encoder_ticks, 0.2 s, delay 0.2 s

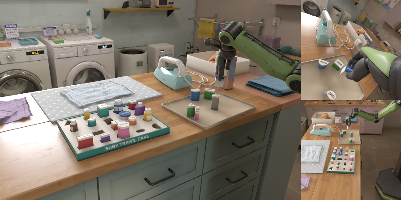R joints 26 34 93 -102 59, 530 -462 131, 0 1 -100, 35 -94 -1, 17, tips 15 30 124, 24 62 125, 6 63 125, -10 42 57. Torso joints 773. Base. Camera 182 594 467, 51 -77 -39, -83 -56 2
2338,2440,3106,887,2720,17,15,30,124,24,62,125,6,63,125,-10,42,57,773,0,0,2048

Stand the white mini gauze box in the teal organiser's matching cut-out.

2340,2438,3104,888,2719,2,16,42,121,23,55,123,6,59,123,-10,43,56,773,2,0,2067
